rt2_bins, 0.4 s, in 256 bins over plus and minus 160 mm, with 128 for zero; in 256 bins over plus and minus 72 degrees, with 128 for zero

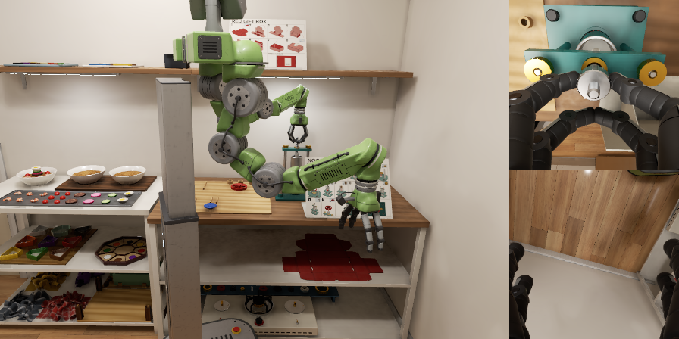R 379 -422 1014, 0 0 -100, 0 100 0, 126, tips 18 -74 147, 18 74 147, -18 74 147, -18 -74 147. L 577 454 1097, -1 0 -100, 95 -31 -1, 22, tips 18 19 145, 18 -20 146, -18 -4 140, -18 5 140. Base. Camera -232 -1230 1522, 30 90 -30, 95 -32 1

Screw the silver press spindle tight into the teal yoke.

0 128 128 128 128 128 128 0 128 128 128 128 128 128 128 128 128 128 128 128 123 131 128 127 128 89 240 128 128 128 128 128 128 128 128 128 128 128 128 128 128 128
